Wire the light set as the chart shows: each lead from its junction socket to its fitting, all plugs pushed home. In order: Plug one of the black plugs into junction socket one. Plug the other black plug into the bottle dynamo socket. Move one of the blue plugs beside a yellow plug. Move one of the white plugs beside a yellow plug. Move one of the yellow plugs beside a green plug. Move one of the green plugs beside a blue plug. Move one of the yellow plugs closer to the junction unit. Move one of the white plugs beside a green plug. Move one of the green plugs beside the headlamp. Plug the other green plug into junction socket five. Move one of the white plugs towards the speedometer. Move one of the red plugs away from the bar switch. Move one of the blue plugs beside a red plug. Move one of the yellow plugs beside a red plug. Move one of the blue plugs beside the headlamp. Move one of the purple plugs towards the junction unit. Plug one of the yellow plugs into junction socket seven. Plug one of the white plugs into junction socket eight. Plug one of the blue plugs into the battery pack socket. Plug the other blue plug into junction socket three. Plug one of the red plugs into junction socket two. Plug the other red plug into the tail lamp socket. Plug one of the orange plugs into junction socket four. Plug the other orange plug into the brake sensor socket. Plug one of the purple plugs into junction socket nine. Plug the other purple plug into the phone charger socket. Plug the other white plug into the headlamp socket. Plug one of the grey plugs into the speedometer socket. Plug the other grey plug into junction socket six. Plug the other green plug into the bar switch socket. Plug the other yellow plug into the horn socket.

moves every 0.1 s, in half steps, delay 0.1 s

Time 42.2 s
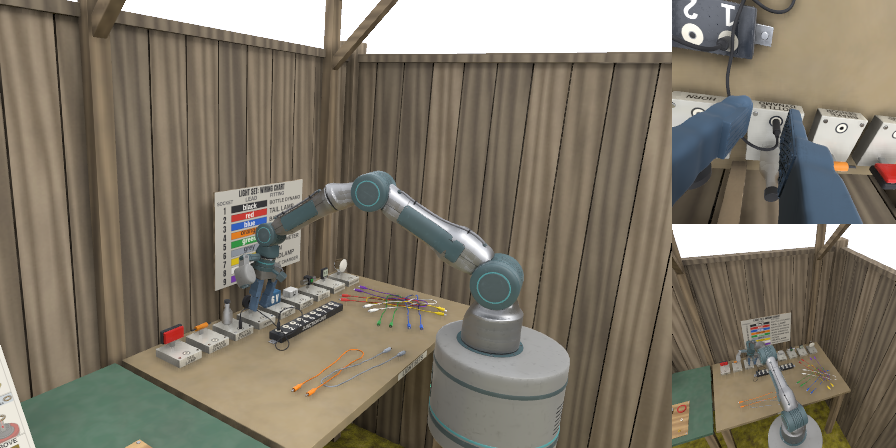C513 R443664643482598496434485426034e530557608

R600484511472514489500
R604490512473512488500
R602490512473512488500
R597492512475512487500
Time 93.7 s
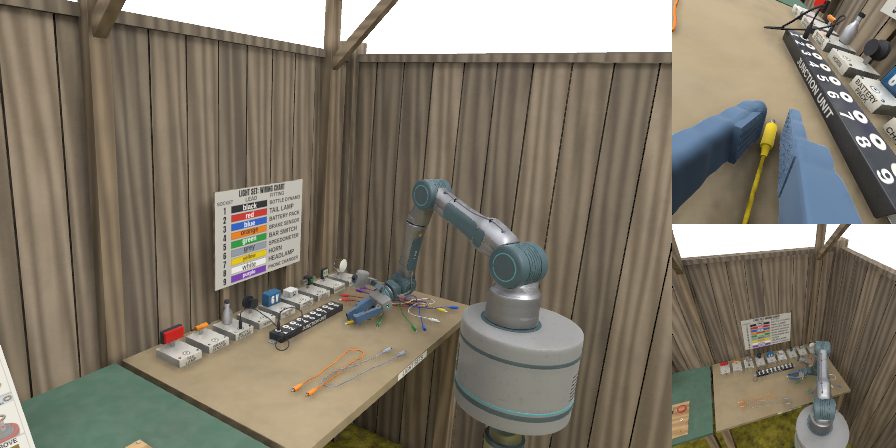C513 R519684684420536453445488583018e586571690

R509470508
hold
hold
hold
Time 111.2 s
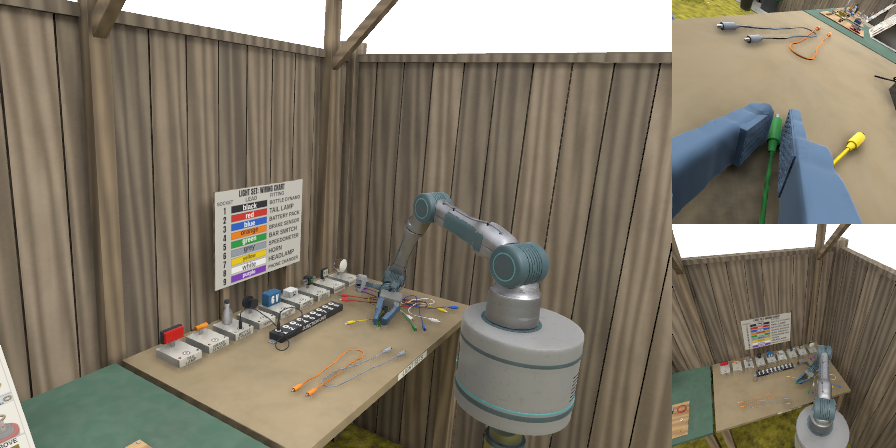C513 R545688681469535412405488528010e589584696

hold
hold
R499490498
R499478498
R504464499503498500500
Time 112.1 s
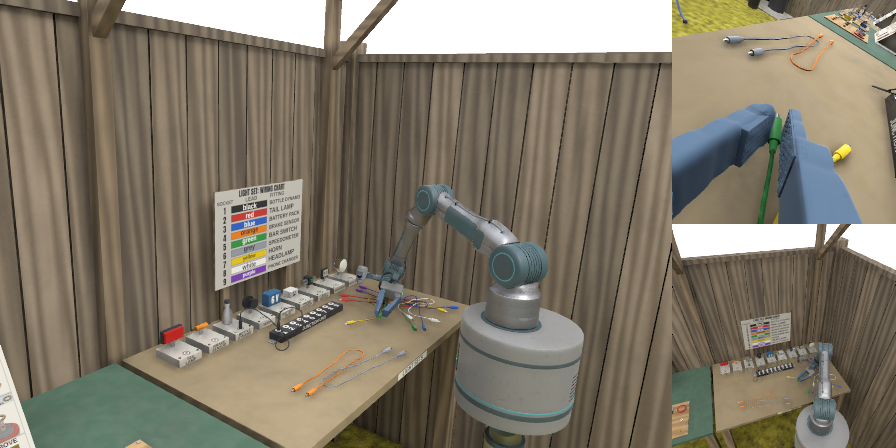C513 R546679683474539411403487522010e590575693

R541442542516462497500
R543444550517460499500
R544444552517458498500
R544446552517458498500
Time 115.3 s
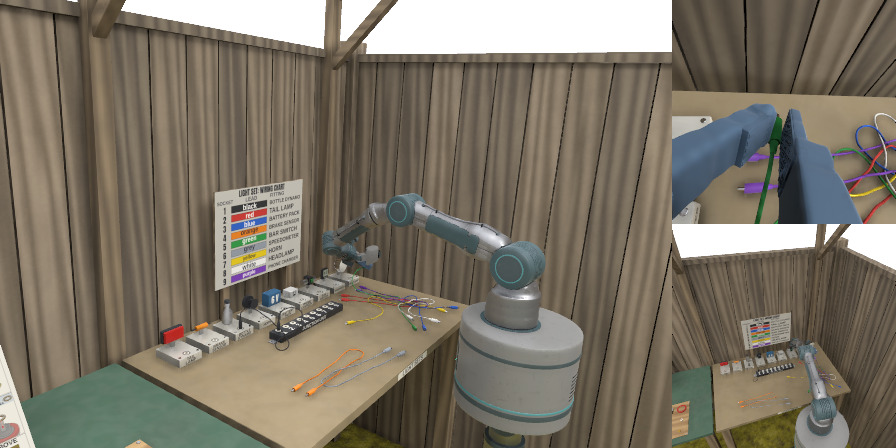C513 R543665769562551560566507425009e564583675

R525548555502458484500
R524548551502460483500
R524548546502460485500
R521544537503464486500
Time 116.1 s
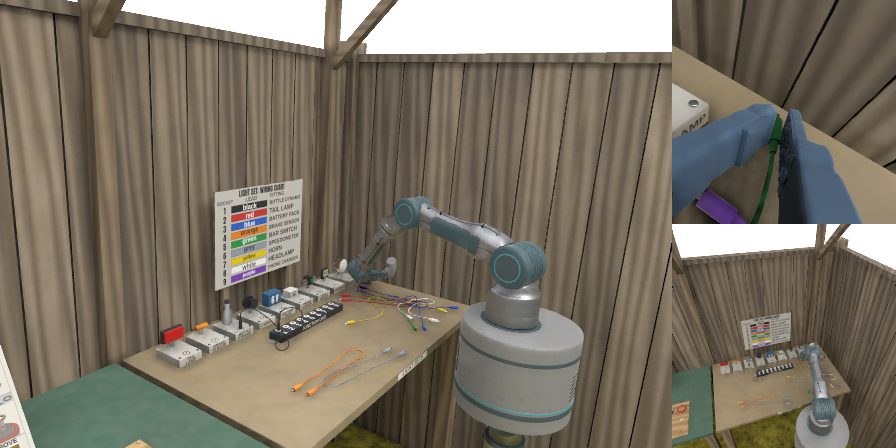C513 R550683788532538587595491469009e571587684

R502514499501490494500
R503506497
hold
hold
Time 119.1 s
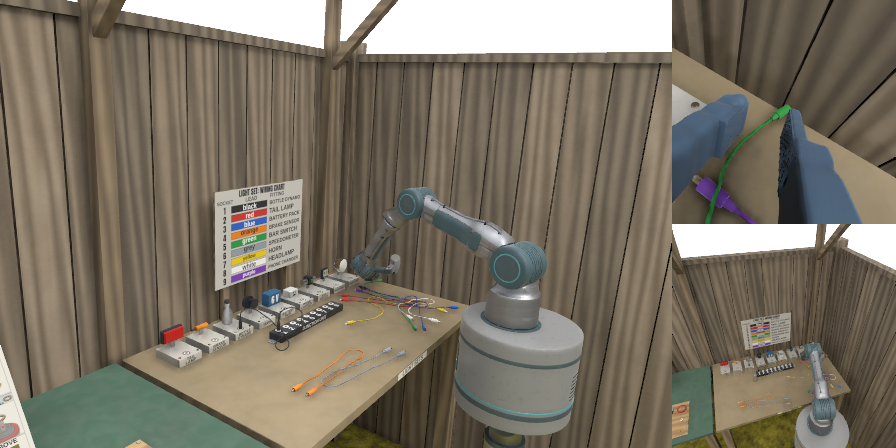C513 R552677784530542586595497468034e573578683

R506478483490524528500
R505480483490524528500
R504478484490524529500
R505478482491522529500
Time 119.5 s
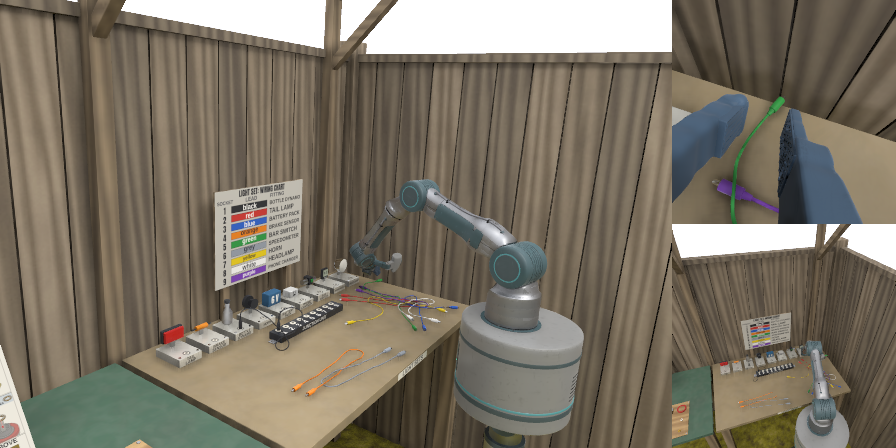C513 R552674781533555577587514453034e575571681

R505478482491522528500
R506480482490522530500
R504478483490524528500
R503478482490524528500
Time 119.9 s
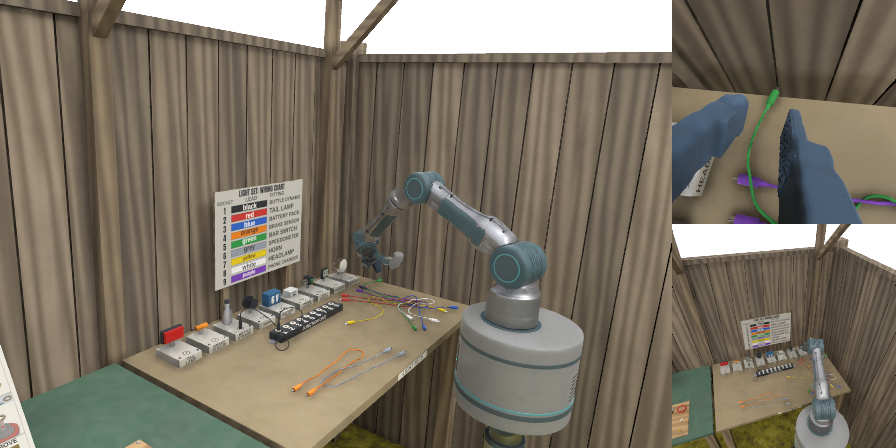C513 R553670778532566568573528438034e578564680

R502478483489522530500
R504480483490522529500
R505478483491522528500
R503480481491522528500
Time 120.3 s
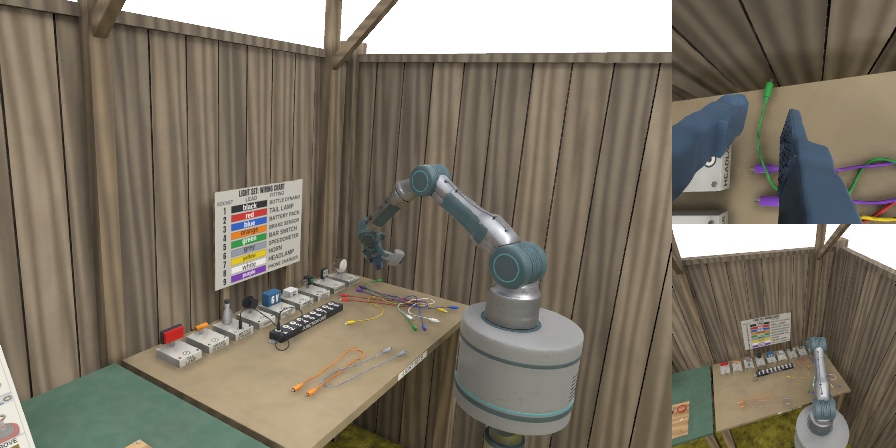C513 R554666775527577558555537425034e582558679

R503478481489524530500
R503478481489524530500
R503476483491522528500
R501478484491522528500
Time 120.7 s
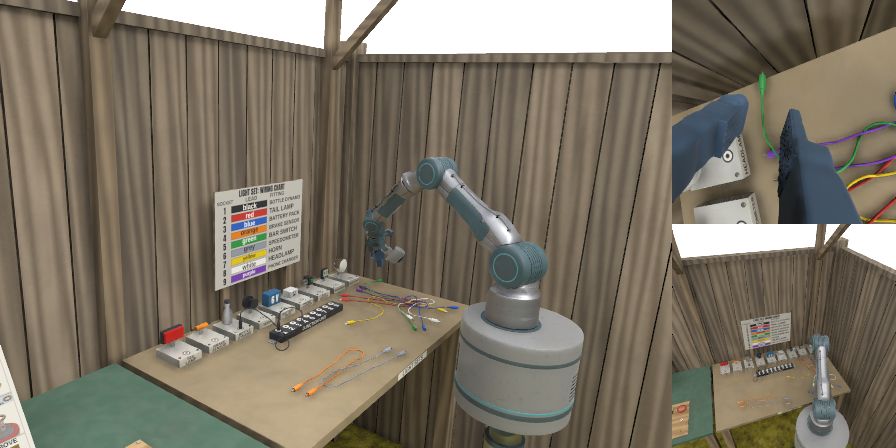C513 R554662772518586548533541415034e587551678

R502478481489522529500
R503478483490522531500
R502478483490522531500
R502478483490522529500
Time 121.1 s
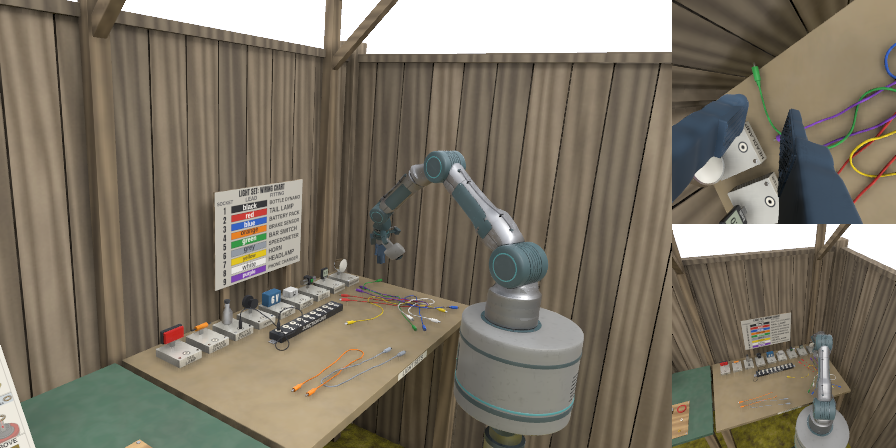C513 R554658769506591540510540409034e592545677

R499476482490522527500
R499476482492522529500
R501476483490522530500
R503476484488522529500
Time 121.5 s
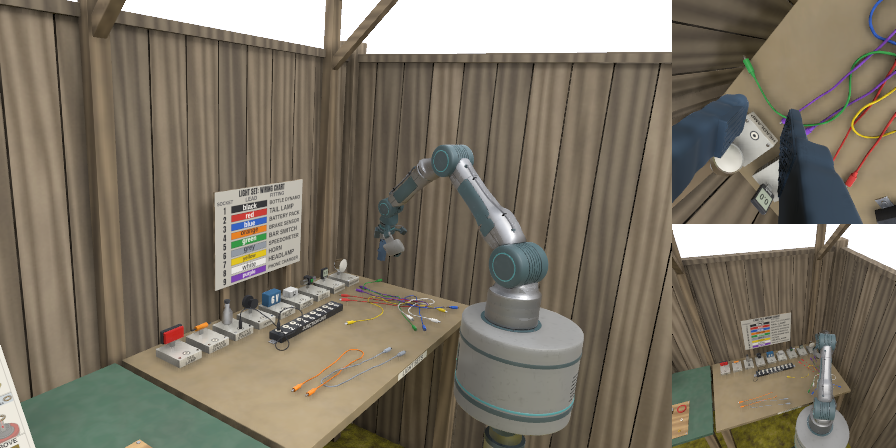C513 R554654766493594534487533407034e598540676

R503478484489522529500
R500478483492522529500
R500476483491522530500
R501474482491522528500
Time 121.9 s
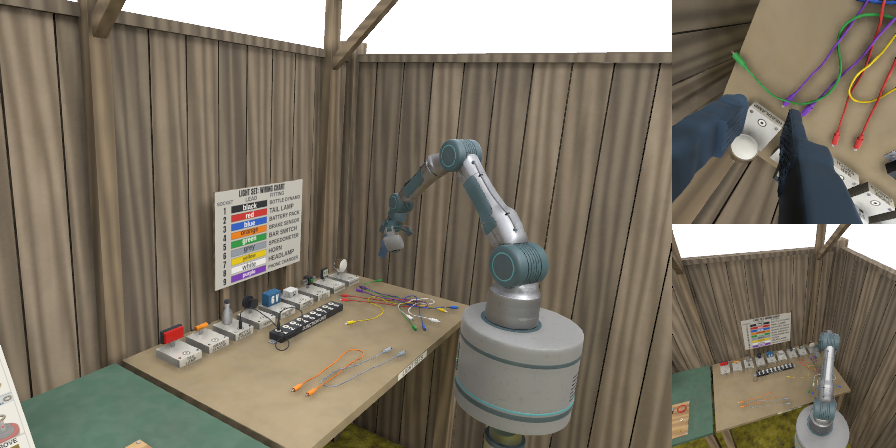C513 R554650763478593530465521409034e603535674

R501476484491522528500
R502476486491522527500
R500478488491520525500
R501482490494514520500
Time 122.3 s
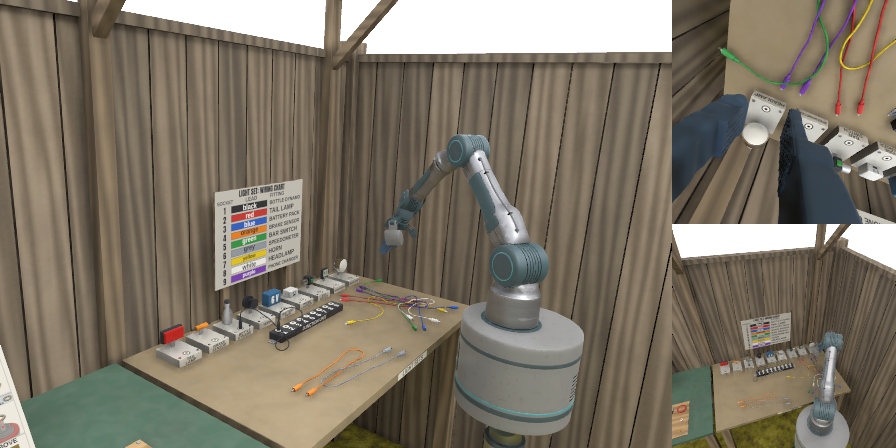C513 R554645760464589529448507415034e608531672

R501490490496508512500
R500494493499504506500
R499496496
hold
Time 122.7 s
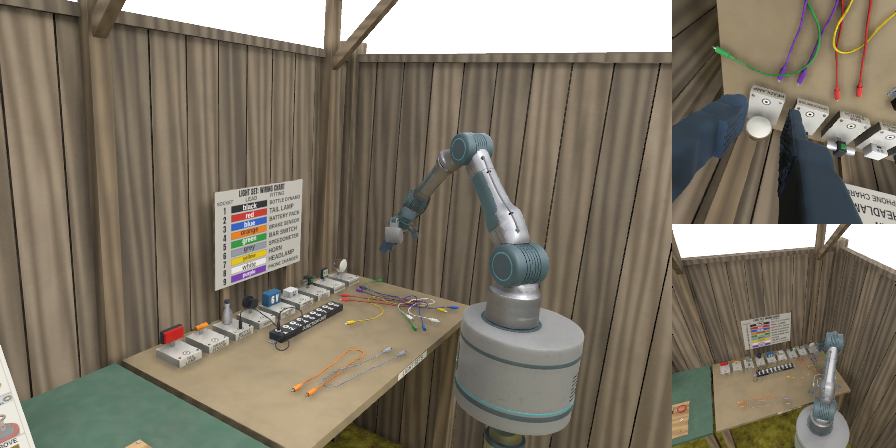C513 R554644759459587529443500418034e611530671

hold
R505504482492502496500
R509510467484504491500
R513518452476506487500
R516522442471510484500
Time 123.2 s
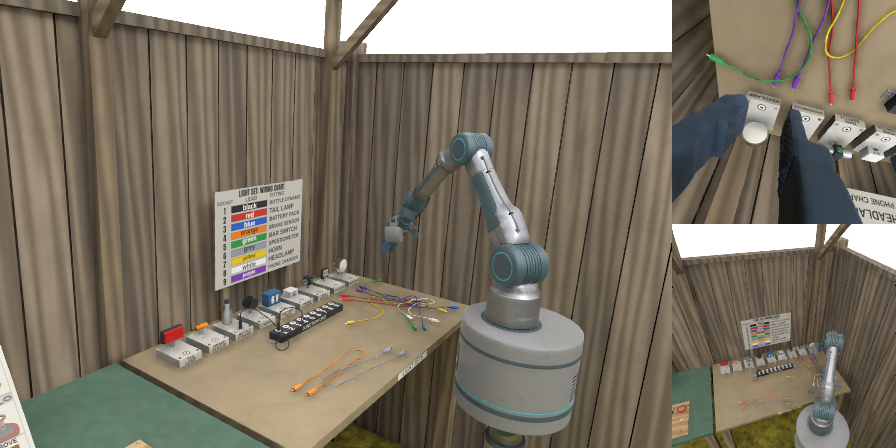C513 R554645756462589524442497419034e610530671

R519526437469510481500
R520526436469510481500
R519526436468510481500
R520524434468510482500
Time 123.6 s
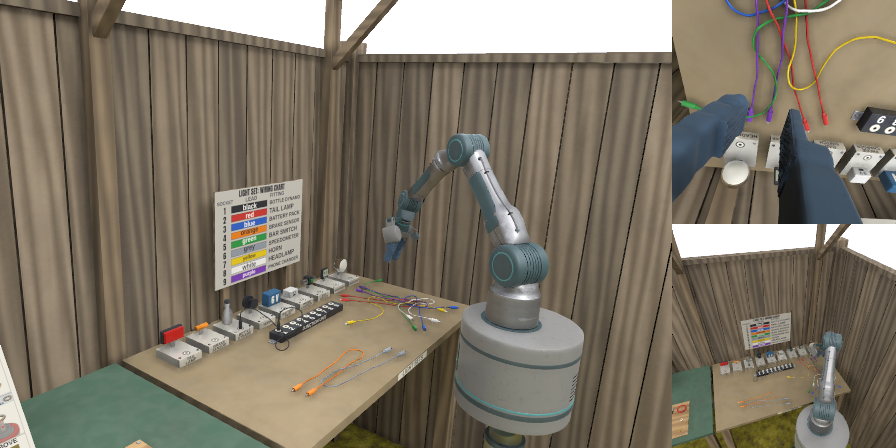C513 R558651744475597506435488425034e608531671

R519524434467510480500
R519524434467510480500
R517524435467510481500
R517522435466510483500
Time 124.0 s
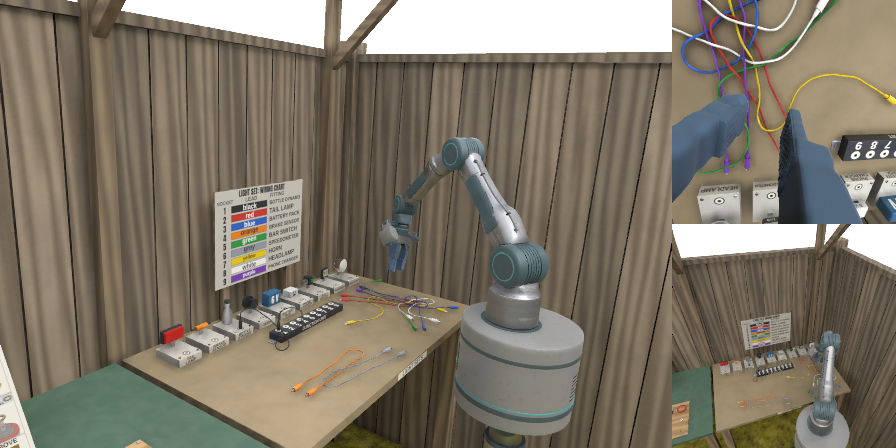C513 R562656731488598484427481434034e604535674

R519522434466510483500
R518522435468510482500
R518522434467508480500
R518522434466508481500
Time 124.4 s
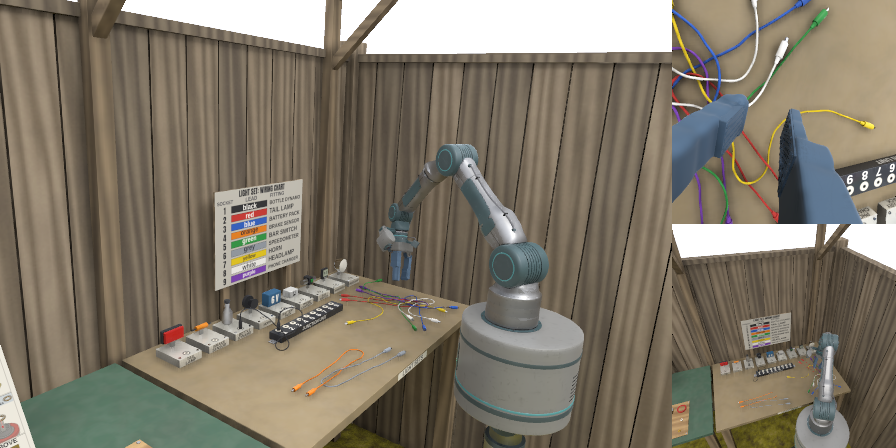C513 R565662717498592462420476445034e601540678

R518520436467510482500
R518520436467510483500
R516520434468510482500
R516520435467510481500
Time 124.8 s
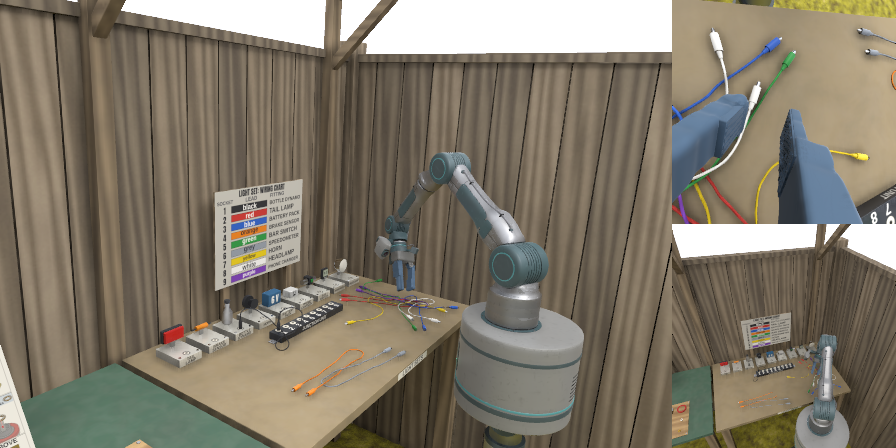C513 R569666704507580441413475457034e597548683

R516518436466510482500
R516518437467510481500
R517520438468510482500
R515522439468510482500
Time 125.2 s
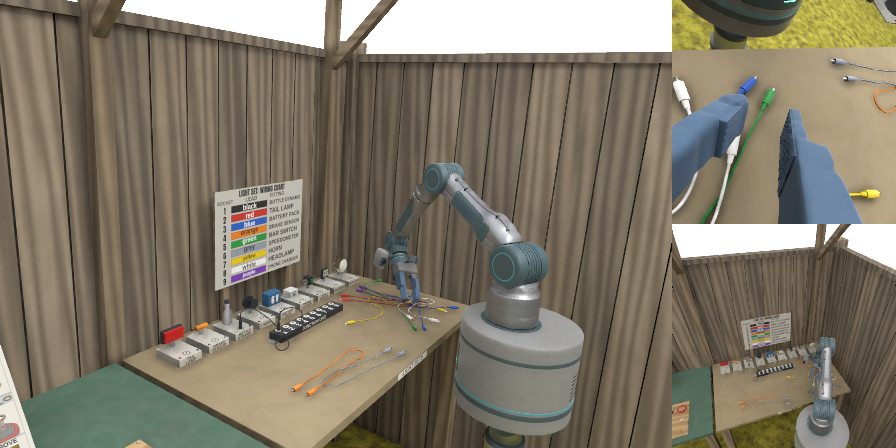C513 R572671691512562423407479469034e594558688

R510526452468510484500
R507528466471508484500
R504526481478506488500
R503518490488504492500
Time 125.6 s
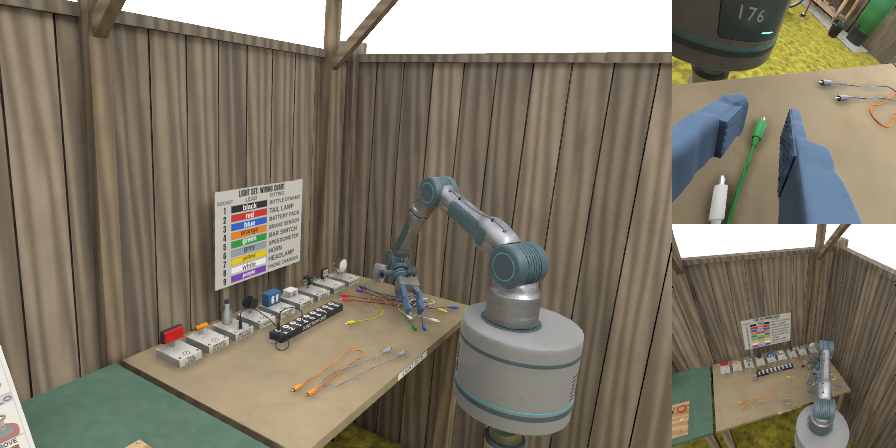C513 R574677681513541410403485480034e592571693

R503508495495502497500
hold
hold
hold
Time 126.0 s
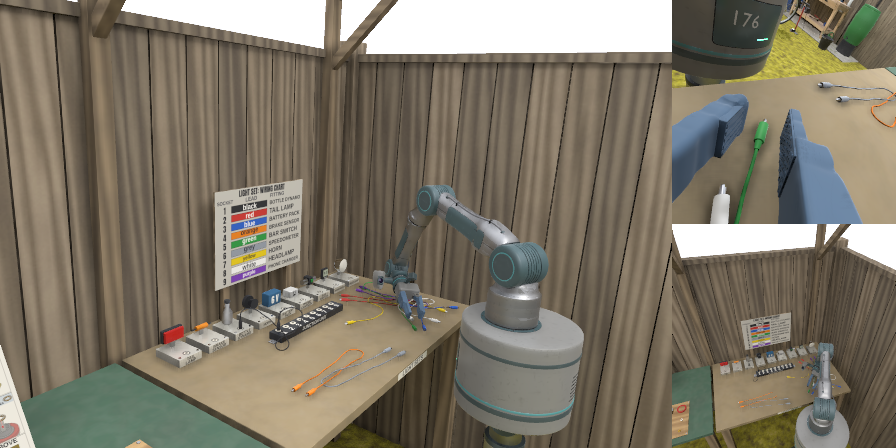C513 R575680680512535407402487482034e591577695

R506506490500502500482
R510516481500504500500
R513522477500504500500
R512524479502504500500
R507524484
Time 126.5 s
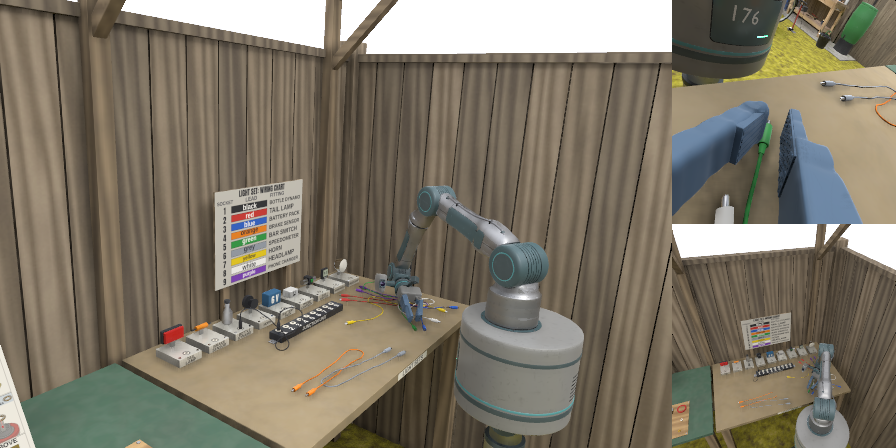C513 R576683678510535407402487484016e592578696

R502522491
R499516494
R499510496
hold
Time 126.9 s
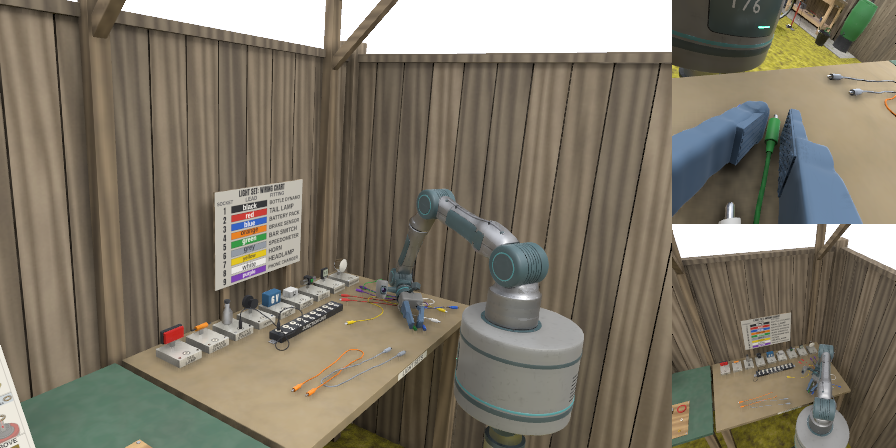C513 R577688676509535407402488485016e592581696

R499504496500500502494
hold
hold
R497502497
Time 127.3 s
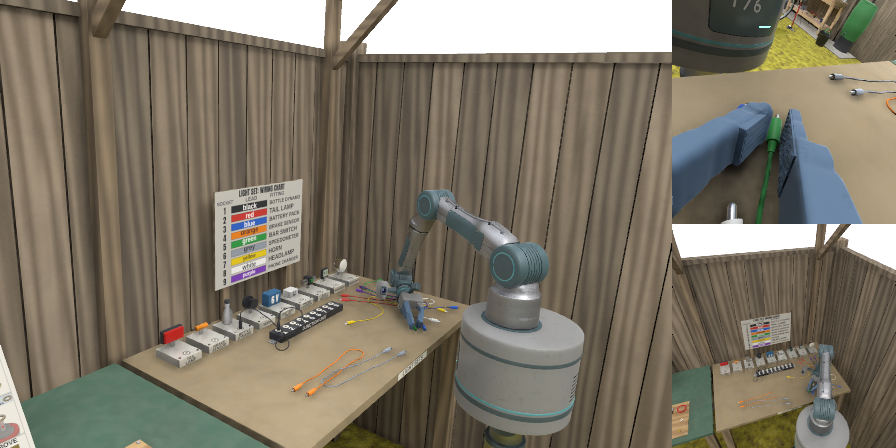C513 R577688676510535407402488485011e592581697

hold
hold
R500492498
R500482498
R504470499
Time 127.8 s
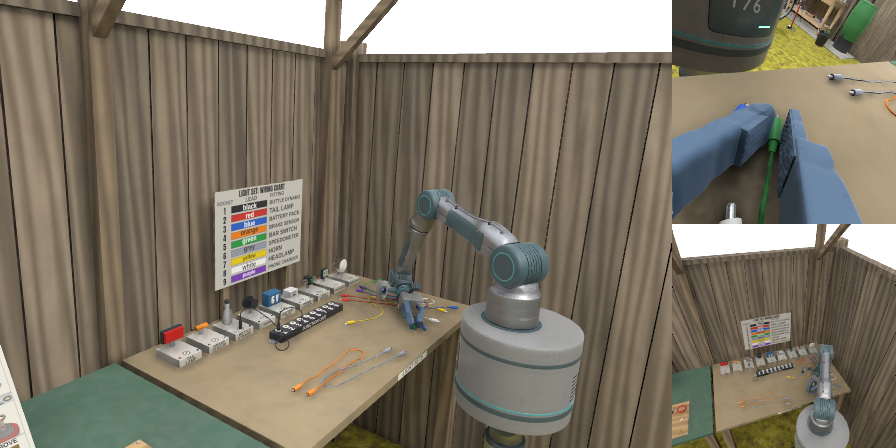C513 R577687676510535407402487485011e592581696

R505462503504500501500
R498448515511500503500
R487438530518500506495
R470440550524500509495
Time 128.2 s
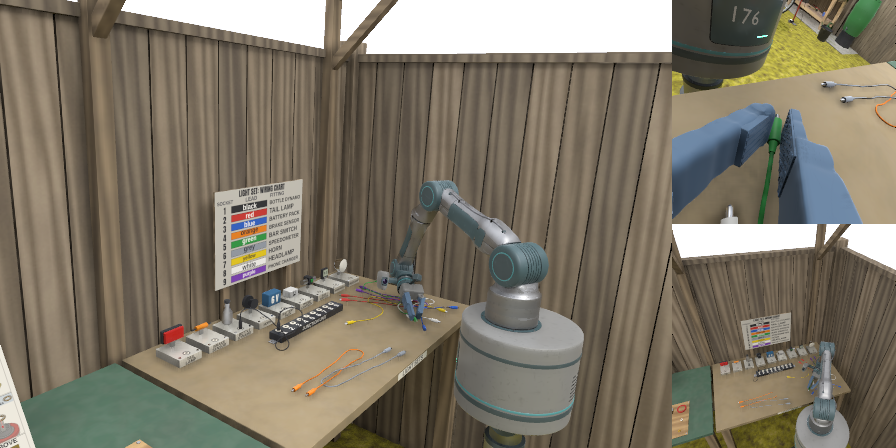C513 R577679678509540409402486485011e593573694

R454448565528500510495
R440454577531500511500
R436458583533500512500
R436460583534500513500
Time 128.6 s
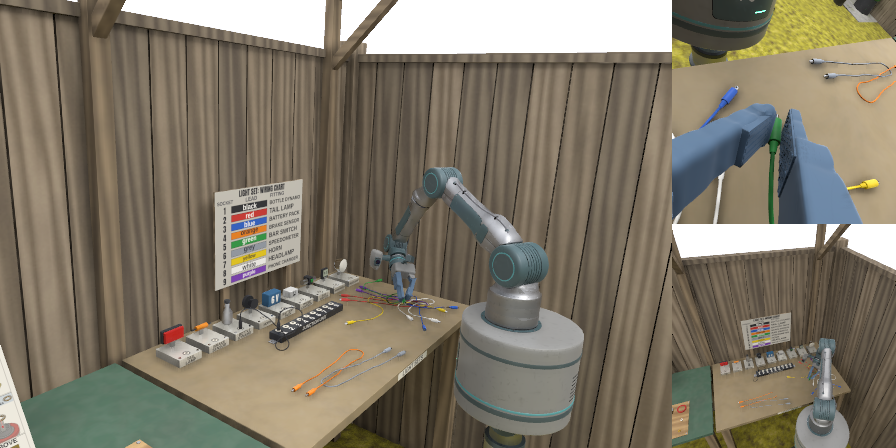C513 R566668693505559419403483481010e594561689

R436460583533502512500
R435460582534502512500
R433460584533500512500
R434460586534500512500
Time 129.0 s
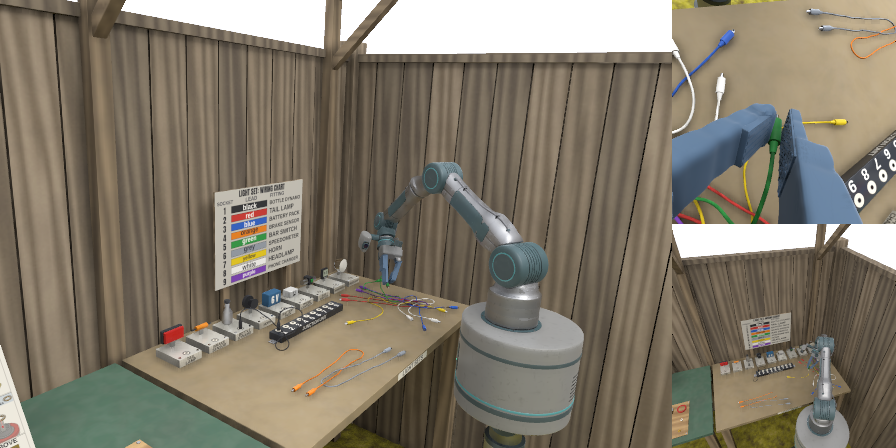C513 R553660711500577436405480477010e593556686

R436460584532500512500
R435458585533500512500
R438456584535500512500
R449450582534500512500
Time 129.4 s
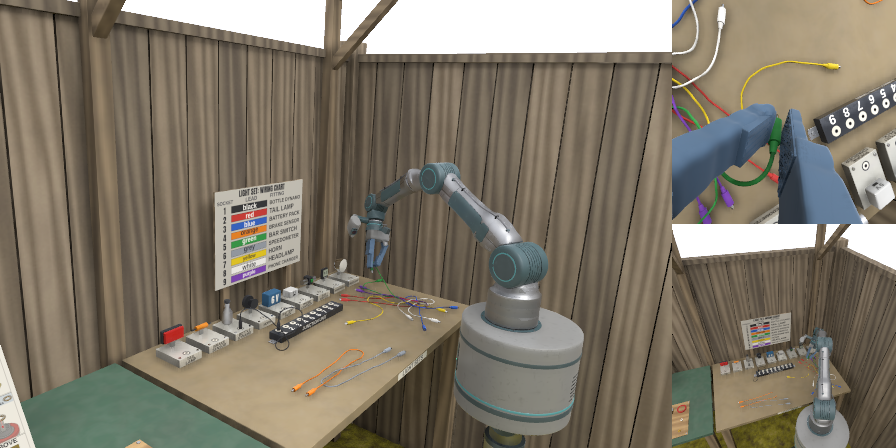C513 R539651730493589455407478472010e590556684

R463442580533500512500
R486428576534502511500
R504416573535502512500
R513408568535500513500
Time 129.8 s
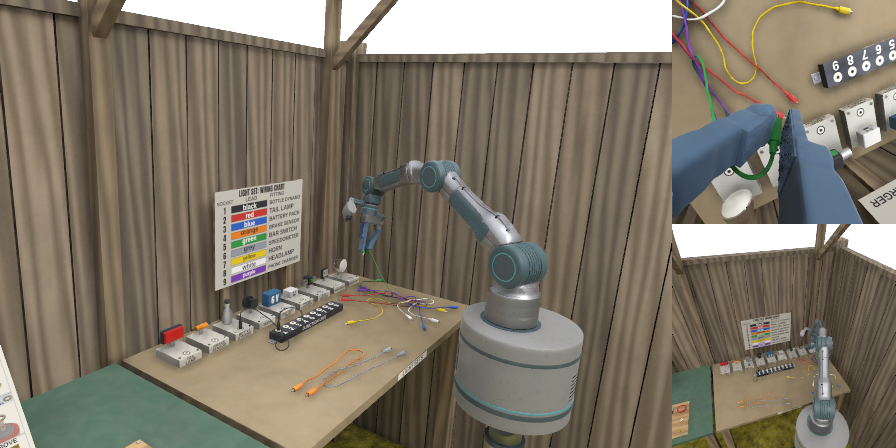C513 R532638747486596478408478467010e591554683

R517408567533500511500
R517408569533500511500
R516408570533500511500
R516406567535500511500
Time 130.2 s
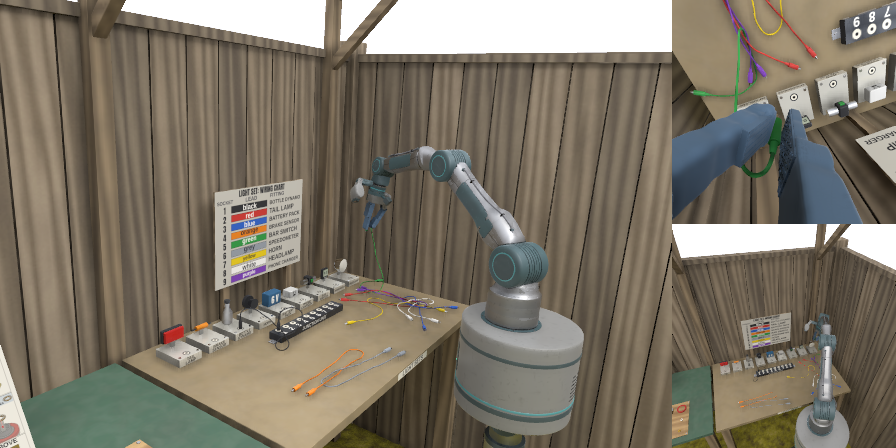C513 R536619762477597501410479462010e597545679

R517406567535500511500
R515404566533500512500
R516404566533500511500
R513402555534500512500
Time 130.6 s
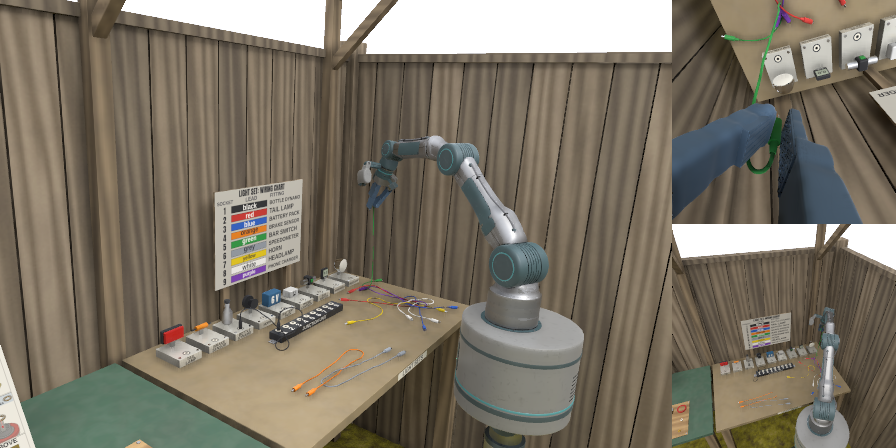C513 R539600777469592523412482457010e602539677

R509396542534500512500
R504388523535500510500
R499384506534500509500
R493382496533500511500
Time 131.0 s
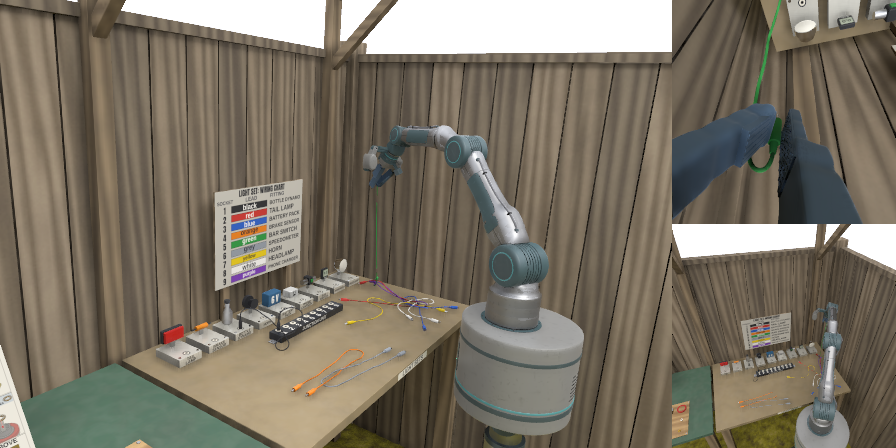C513 R541578785462581545413486453010e607532672

R494382494533500511500
R494382494533500511500
R495380493533500511500
R493378492534500512500
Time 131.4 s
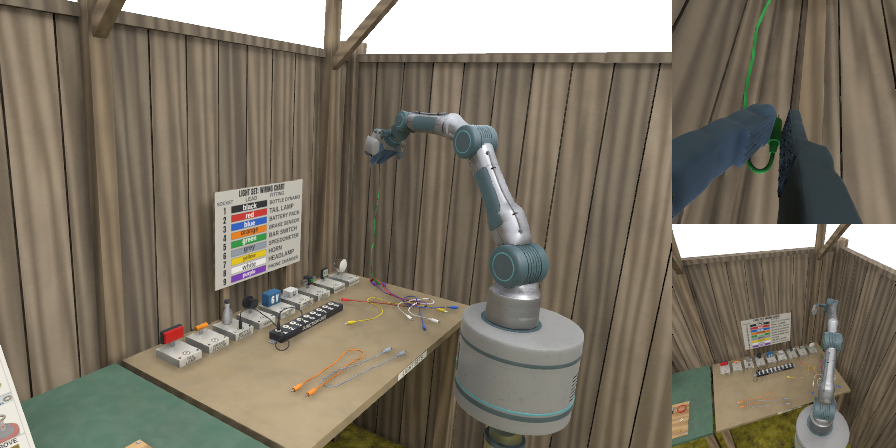C513 R539553785457565562414490450010e611523662

R493378492534500512500
R495378493533500511500
R495380493533500512500
R495386493532500512500
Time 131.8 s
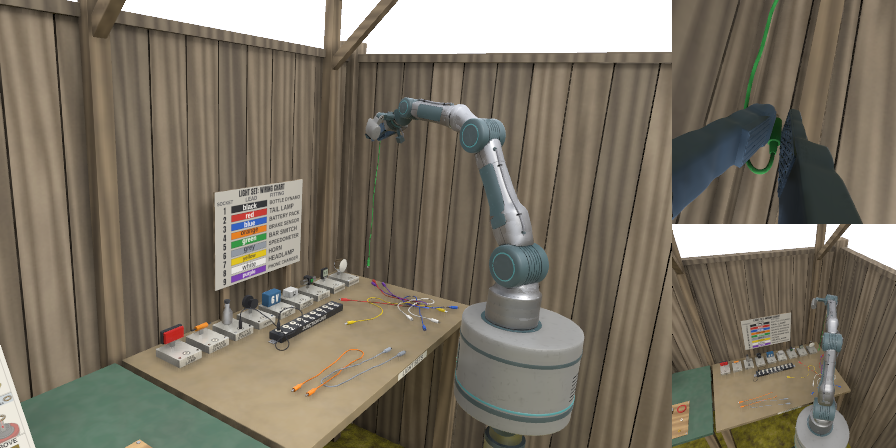C513 R538528784452545575414496449010e614518654

R496394491529500510500
R498420492521500508500
R499448495515500507500
R499474497
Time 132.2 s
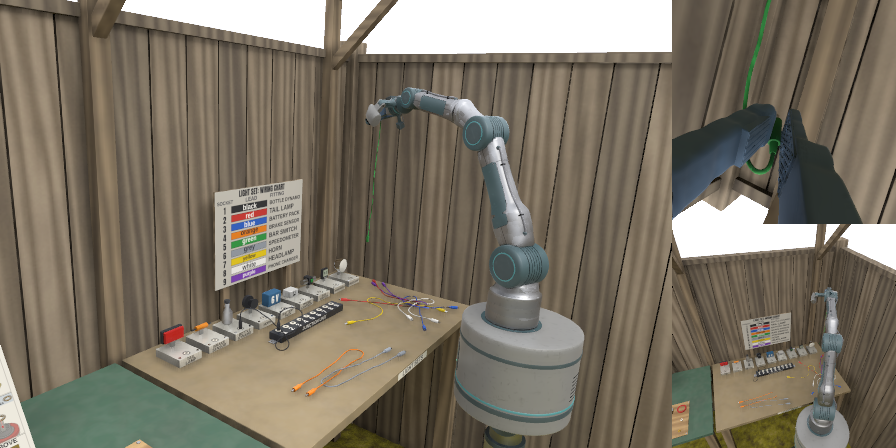C513 R537510783450528582414499448010e615516650

hold
hold
hold
hold
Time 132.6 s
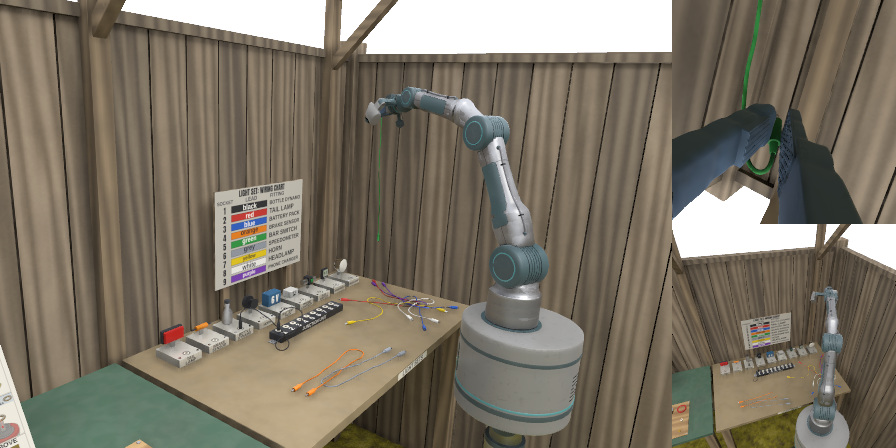C513 R537508783450526583414500448010e615515649

hold
R501496494
hold
hold
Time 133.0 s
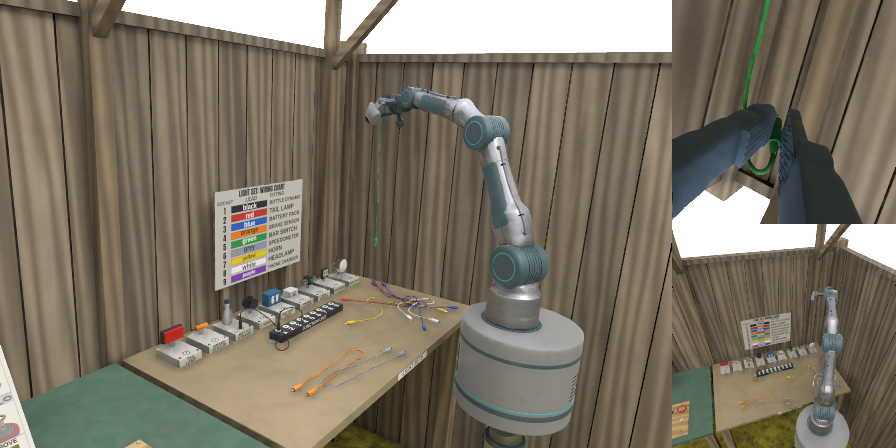C513 R537508783450526583414500448010e615515649

hold
hold
hold
hold
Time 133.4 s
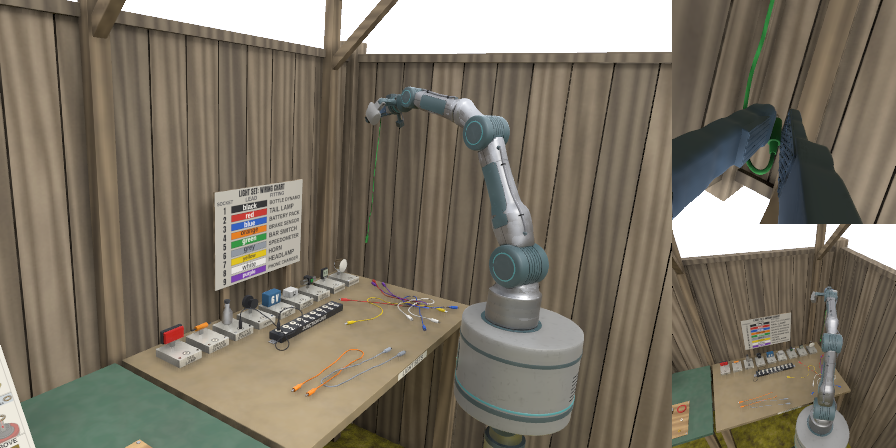C513 R537508783450526583414500448010e615515649

hold
hold
hold
hold
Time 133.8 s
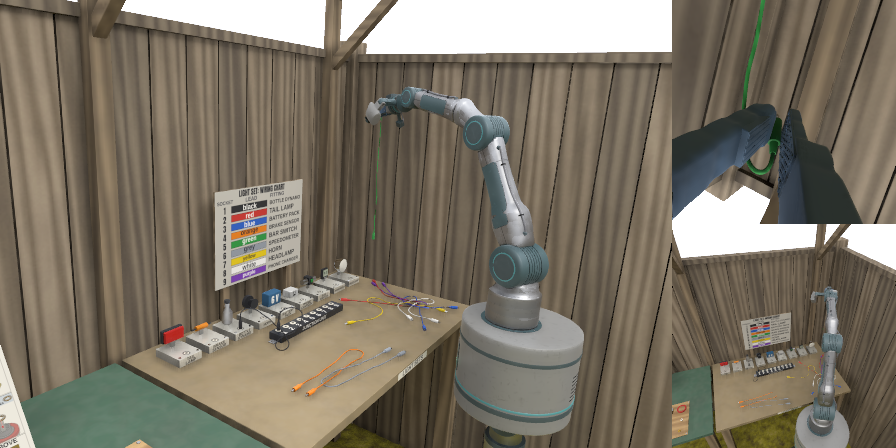C513 R537508783450526583414500448010e615515649

hold
hold
hold
hold
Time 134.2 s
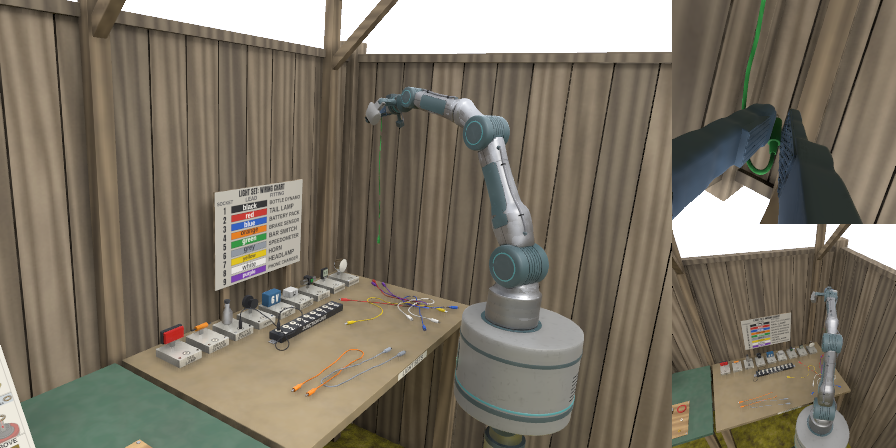C513 R537508783450526583414500448010e615515649

hold
hold
hold
hold
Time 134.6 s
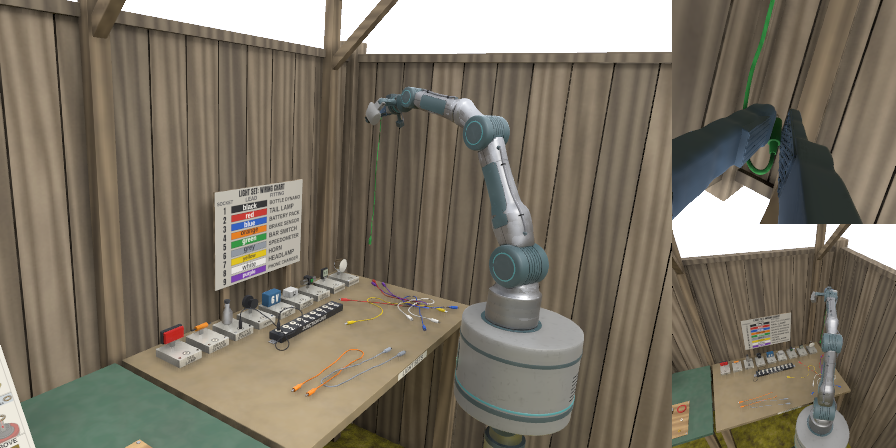C513 R537508783450526583414500448010e615515649

hold
hold
hold
hold
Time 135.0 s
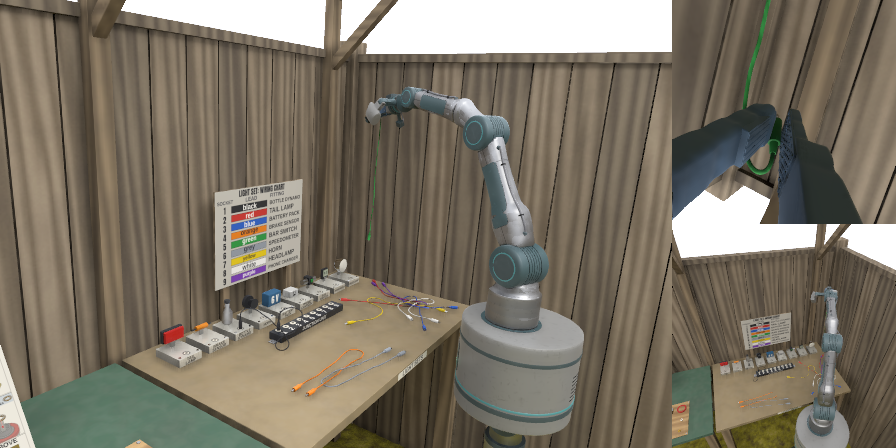C513 R537508783450526583414500448010e615515649

hold
hold
hold
hold
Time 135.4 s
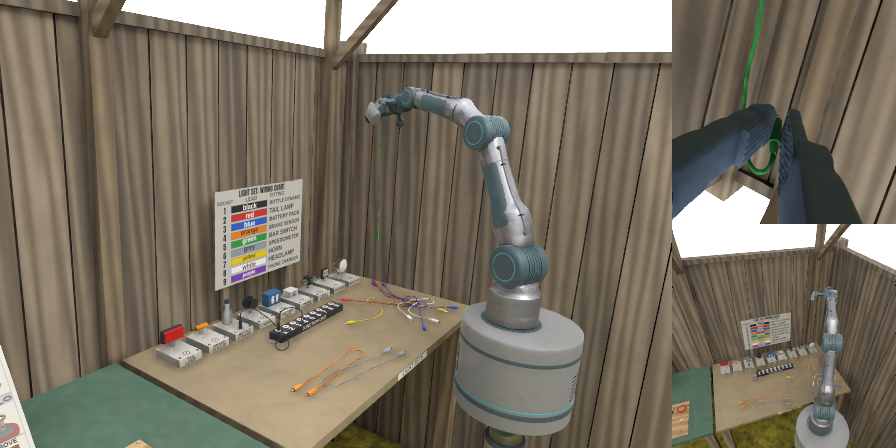C513 R537508783450526583414500448010e615515649

hold
hold
hold
hold
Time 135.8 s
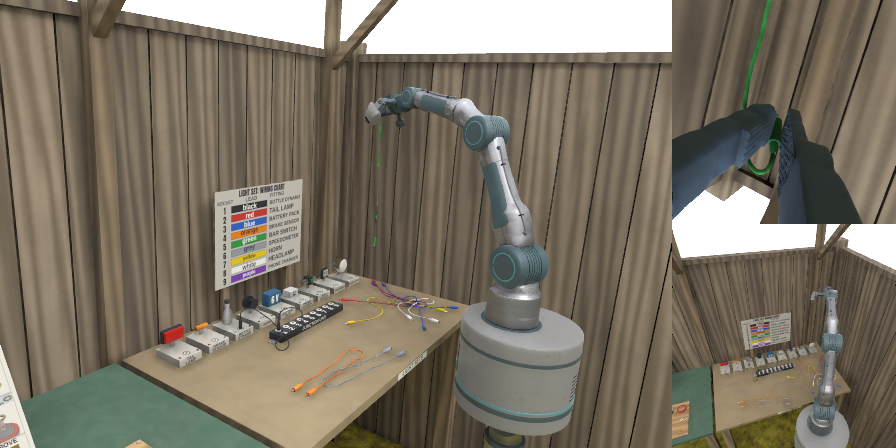C513 R537508783450526583414500448010e615515649

hold
hold
hold
hold
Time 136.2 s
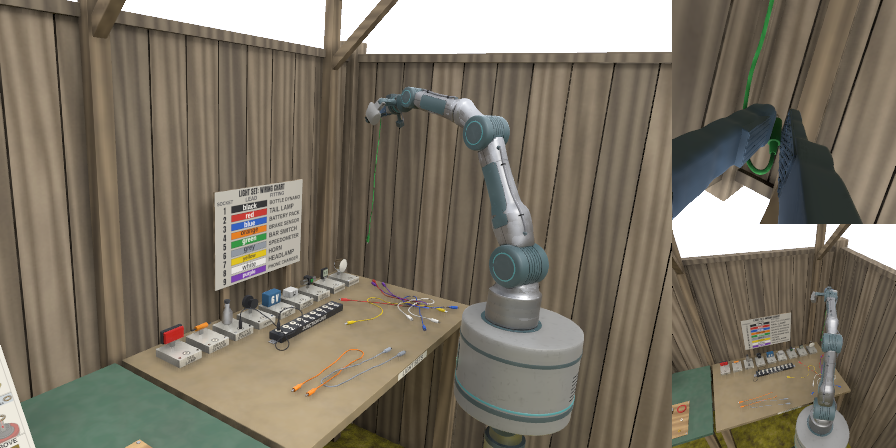C513 R537508783450526583414500448010e615515649

hold
hold
hold
hold
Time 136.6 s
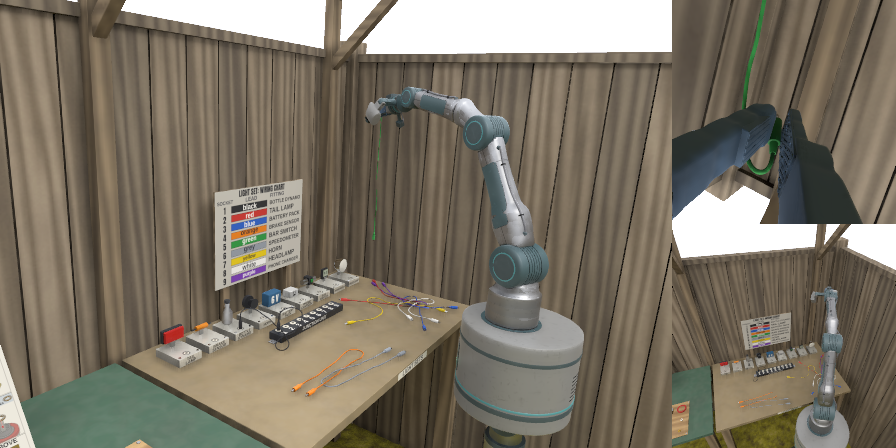C513 R537508783450526583414500448010e615515649

hold
hold
hold
hold
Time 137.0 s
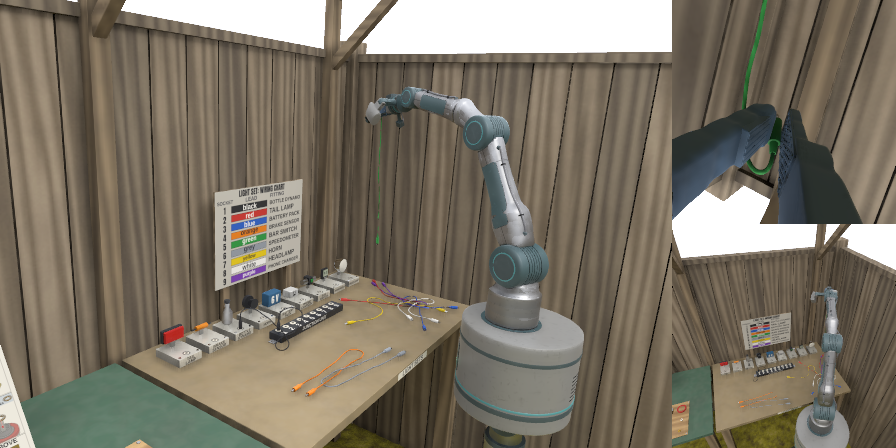C513 R537508783450526583414500448010e615515649

hold
hold
hold
hold
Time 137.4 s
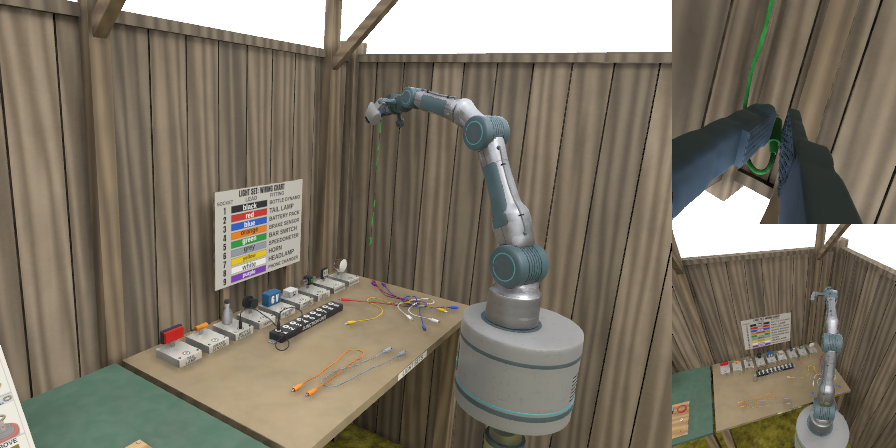C513 R537508783450526583414500448010e615515649

hold
hold
hold
hold
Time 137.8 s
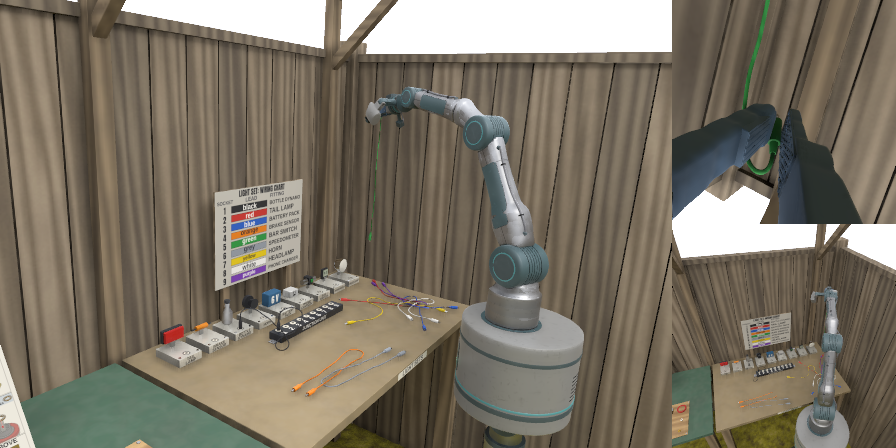C513 R537508783450526583414500448010e615515649

hold
hold
hold
hold
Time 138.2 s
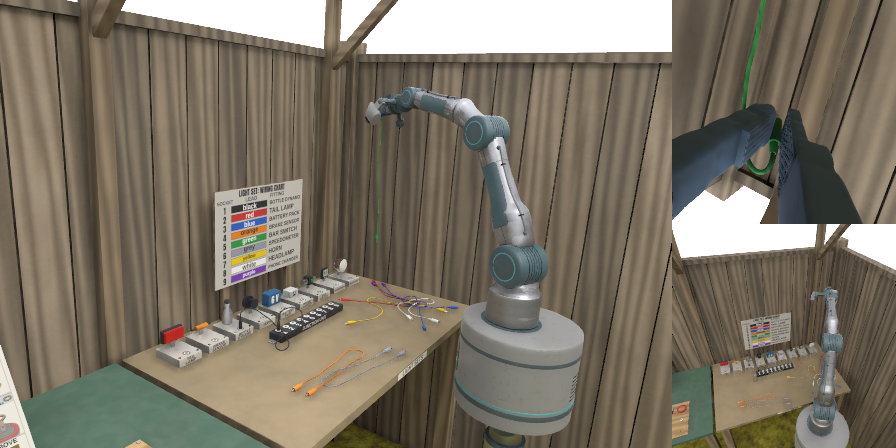C513 R537508783450526583414500448010e615515649

hold
hold
hold
hold
